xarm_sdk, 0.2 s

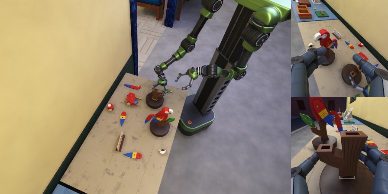R 602 14 135, 68 70 -19, 73 -68 9, 81, tips 0 -50 145, 12 50 147, -12 47 147. L 527 172 397, 86 10 -50, 19 -97 13, 59, tips 0 39 145, 12 -38 147, -12 -38 147. Base. Camera 1112 791 1366, -26 -52 -82, -91 41 2
right.set_servo_cartesian([602.2, 14.2, 135.3, 153.1, -77.9, 73.2])
right.set_gripper_position(548)
right.move_thumb(0.0, -49.8, 145.4)
right.move_index(11.5, 50.4, 146.5)
right.move_middle(-11.5, 46.9, 146.6)
left.set_servo_cartesian([526.6, 172.2, 396.5, 165.3, -58.9, 23.8])
left.set_gripper_position(400)
left.move_thumb(0.0, 38.8, 145.2)
left.move_index(11.5, -37.5, 146.5)
left.move_middle(-11.5, -37.8, 146.7)
base.move(0.0, 0.0, 0.0)

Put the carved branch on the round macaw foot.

right.set_servo_cartesian([602.4, 14.2, 133.6, 153.1, -77.9, 73.2])
right.set_gripper_position(448)
right.move_thumb(0.0, -37.8, 145.4)
right.move_index(11.5, 40.7, 146.6)
right.move_middle(-11.5, 35.7, 146.5)
left.set_gripper_position(398)
left.move_thumb(0.0, 39.1, 145.1)
left.move_index(11.5, -37.4, 146.6)
left.move_middle(-11.5, -38.1, 146.8)
